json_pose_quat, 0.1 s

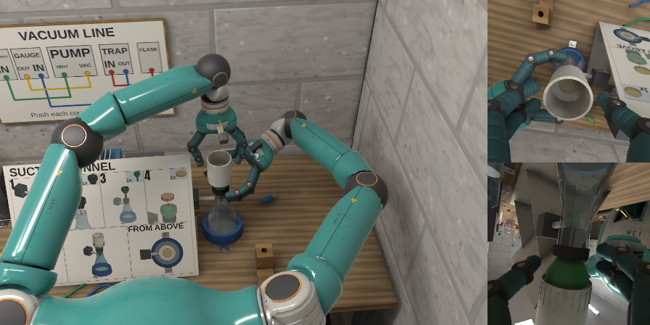R 483 -122 170, -51 79 -33, -79 -59 -19, 66, tips 0 -42 146, 12 41 146, -12 41 147. L 482 -120 255, -1 -1 -100, -16 99 -1, 68, tips 0 43 146, 12 -42 147, -12 -42 147. Base. Camera -432 -133 1097, 73 -4 -68, -5 -100 0
{"right": {"position": [0.483, -0.122, 0.170], "rotation": [0.329, -0.752, 0.314, 0.478], "gripper": 0.066, "thumb": [0.000, -0.042, 0.146], "index": [0.012, 0.041, 0.146], "middle": [-0.012, 0.041, 0.147]}, "left": {"position": [0.482, -0.120, 0.255], "rotation": [0.006, 0.079, -0.997, 0.006], "gripper": 0.068, "thumb": [0.000, 0.043, 0.146], "index": [0.012, -0.042, 0.147], "middle": [-0.012, -0.042, 0.147]}, "base": [0.000, 0.000, 0.000]}

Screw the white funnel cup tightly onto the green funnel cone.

{"right": {"position": [0.483, -0.123, 0.170], "gripper": 0.067, "middle": [-0.012, 0.042, 0.147]}, "left": {"position": [0.481, -0.120, 0.256], "rotation": [0.006, 0.078, -0.997, 0.006], "gripper": 0.063, "thumb": [0.000, 0.039, 0.146], "index": [0.012, -0.038, 0.147], "middle": [-0.012, -0.038, 0.147]}}
